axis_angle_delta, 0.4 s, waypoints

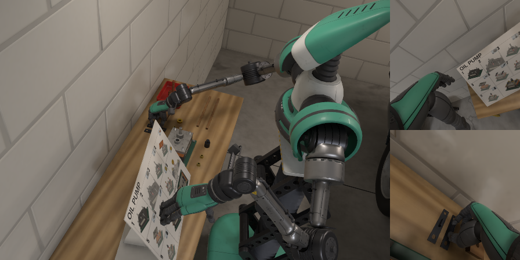R 555 -216 21, 0 0 -100, 98 -19 0, 7, tips 15 31 125, 15 63 126, 6 43 74, -10 40 66, -21 39 60. L 373 465 342, 0 0 -100, -100 0 0, 96, tips 15 12 123, 21 -106 124, 4 -106 125, -13 -107 122, -28 -104 102. Base. Camera 390 1023 1132, 0 -74 -67, -99 -9 11

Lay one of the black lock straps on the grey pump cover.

right position: 0.0 0.0 0.3; gripper: 0.0; thumb: 0.1 1.4 -0.5; index: 0.2 -1.3 -0.5; middle: 0.0 0.0 -0.4; ring: 0.0 0.0 -0.4; little: 0.1 0.1 -0.4
left position: 0.0 0.0 0.0
